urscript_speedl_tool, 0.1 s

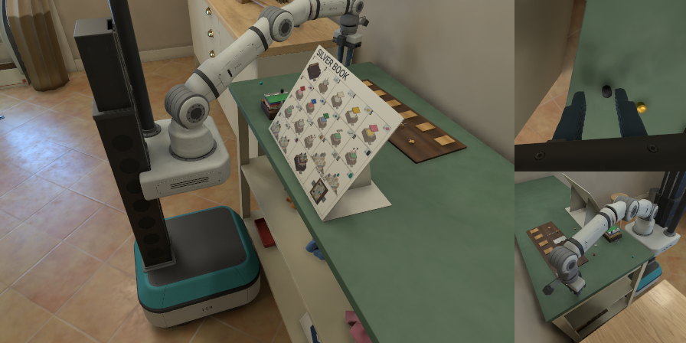R 360 621 1449, 1 100 -1, 61 -1 -79, 31. Base. Camera 1506, 0 64 77, 100 1 0

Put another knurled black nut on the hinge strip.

speedl(in_tool([-0.008, 0.028, 0.076, 0.00, 0.00, 0.00]), a=5)
rq_move(195)
set_base([0.000, 0.000, 0.00])
